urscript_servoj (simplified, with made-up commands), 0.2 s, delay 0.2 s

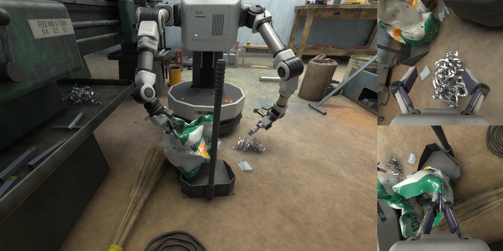R joints 91 -1 55 44 -46 95, 652 -127 284, -2 50 -86, 79 -52 -32, 1. L joints 53 26 76 101 -77 -73, 309 291 102, 40 -76 -51, -71 9 -69, 96. Torso joints 222. Camera 1303 -1 733, -85 -8 -52, -10 100 0
right: servoj([1.5888, -0.0200, 0.9593, 0.7735, -0.8043, 1.6499])
right: rq_move(254)
left: servoj([0.9324, 0.4524, 1.3338, 1.7558, -1.3512, -1.2711])
left: rq_move(0)
set_torso([0.222])

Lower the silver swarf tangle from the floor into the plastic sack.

right: servoj([1.5884, -0.0198, 0.9585, 0.7725, -0.8051, 1.6506])
right: rq_move(255)
left: servoj([0.8553, 0.4145, 1.2008, 1.7948, -1.3526, -1.2058])
